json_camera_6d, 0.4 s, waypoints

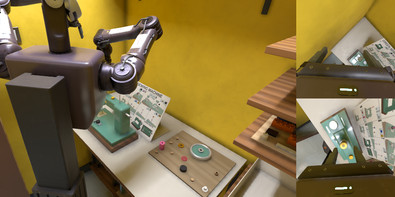R -251 -90 1180, -5 87 49, 92 -14 36, 48. L -471 -394 1218, 0 62 78, 99 10 -7, 110. Base. Camera 822, 6 -87 -48
{"right": {"position": [-0.251, -0.090, 1.180], "rotation": [-0.381, -0.468, 0.798, 0.923, -0.143, 0.357], "gripper": 0.048}, "left": {"position": [-0.471, -0.394, 1.218], "rotation": [0.121, -0.777, 0.618, 0.993, 0.096, -0.073], "gripper": 0.110}, "base": [0.000, 0.000, 0.000]}

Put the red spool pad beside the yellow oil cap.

{"right": {"position": [-0.205, -0.099, 1.178], "rotation": [-0.622, -0.405, 0.671, 0.782, -0.266, 0.564], "gripper": 0.048}, "left": {"position": [-0.471, -0.394, 1.218], "rotation": [0.121, -0.777, 0.618, 0.993, 0.096, -0.074], "gripper": 0.110}, "base": [0.000, 0.000, 0.000]}
